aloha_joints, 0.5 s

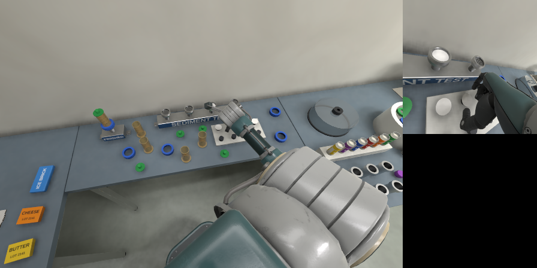R joints -11 31 11 103 -1 -80 67, 398 -457 32, 1 1 -100, 39 -92 -1, 31, tips 16 15 108, 16 79 108, 6 43 74, -10 40 66, -22 39 59. Torso joints 762. Base. Head -38 58. Camera 106 -48 709, 42 -33 -85, -62 -78 0
[-0.199, 0.538, 0.188, 1.805, -0.020, -1.388, 1.165, 0.32, 0.016, 0.015, 0.108, 0.016, 0.079, 0.108, 0.006, 0.043, 0.074, -0.010, 0.040, 0.066, -0.022, 0.039, 0.059, 0.762, 0.000, 0.000, 0.000, -0.669, 1.004]

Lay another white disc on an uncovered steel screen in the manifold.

[-0.196, 0.527, 0.179, 1.774, -0.034, -1.357, 1.172, 0.24, 0.016, 0.021, 0.106, 0.017, 0.072, 0.107, 0.006, 0.043, 0.074, -0.010, 0.040, 0.066, -0.021, 0.039, 0.058, 0.762, 0.000, 0.000, 0.000, -0.668, 1.004]
